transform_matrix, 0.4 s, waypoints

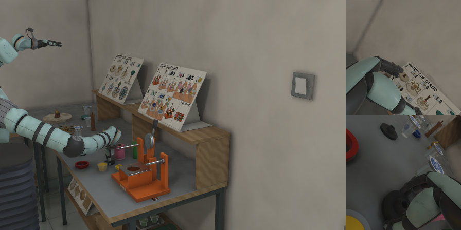R 549 -128 12, 0 0 -100, 27 96 0, 54, tips 13 5 104, 18 72 105, 3 73 105. L 447 329 597, 87 -47 -15, -47 -88 4, 81, tips 13 10 103, 18 -89 104, 3 -89 105. Base. Camera -50 -1712 731, 51 81 -27, 85 -53 0
right matrix: -0.964 0.265 -0.001 0.549 0.265 0.964 0.000 -0.128 0.000 0.000 -1.000 0.012; gripper: 0.054; thumb: 0.013 0.005 0.104; index: 0.018 0.072 0.105; middle: 0.003 0.073 0.105
left matrix: 0.145 -0.468 0.872 0.447 -0.036 -0.883 -0.468 0.329 0.989 0.036 -0.145 0.597; gripper: 0.081; thumb: 0.013 0.010 0.103; index: 0.018 -0.089 0.104; middle: 0.003 -0.089 0.105
base: 0.000 0.000 0.000

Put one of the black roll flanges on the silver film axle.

right matrix: -0.964 0.266 -0.001 0.549 0.266 0.964 -0.002 -0.128 0.001 -0.002 -1.000 0.011; gripper: 0.037; thumb: 0.013 0.018 0.104; index: 0.017 0.064 0.105; middle: 0.003 0.069 0.105
